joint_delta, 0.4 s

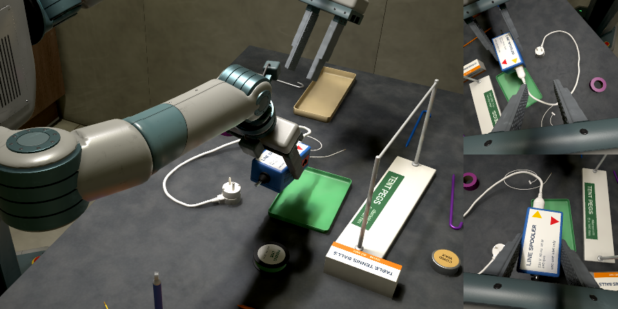R joints 96 5 -96 85 -81 53 -5, 611 221 130, 6 53 -85, 99 -11 -1, 65. L joints 125 59 -124 84 -43 88 88, 574 390 238, -15 -48 -87, -94 35 -3, 48. Torso joints 560. Camera 948 -623 820, -37 71 -60, 88 48 2

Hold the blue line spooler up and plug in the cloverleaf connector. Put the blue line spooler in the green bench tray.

R429380546263561537262490 L505501493493499508491500
